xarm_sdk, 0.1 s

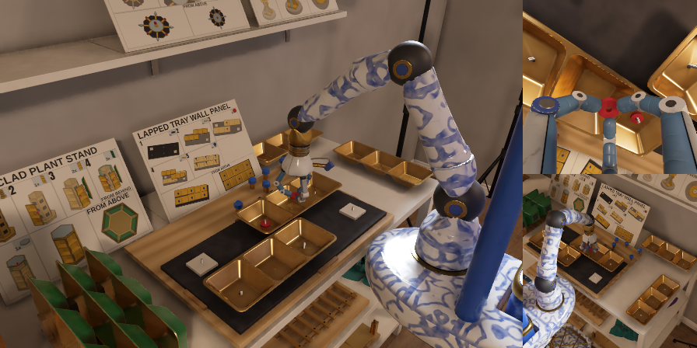R 484 78 107, 1 1 -100, -7 100 0, 23, tips 0 -21 132, 17 9 132, -17 9 132. Base. Camera -185 932 810, 60 -63 -50, -72 -69 1
arm.set_servo_cartesian([484.4, 78.3, 107.0, 179.7, 0.6, -176.0])
arm.set_gripper_position(139)
arm.move_thumb(0.0, -20.7, 132.3)
arm.move_index(16.6, 8.9, 132.3)
arm.move_middle(-17.0, 9.3, 132.2)
base.move(0.0, 0.0, 0.0)

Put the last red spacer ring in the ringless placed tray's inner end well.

arm.set_servo_cartesian([439.3, 118.3, 106.8, 179.9, -0.1, -166.0])
arm.set_gripper_position(50)
arm.move_thumb(0.0, -17.2, 130.3)
arm.move_index(13.4, 5.4, 130.2)
arm.move_middle(-14.0, 6.5, 130.2)
base.move(0.1, 0.0, 0.0)
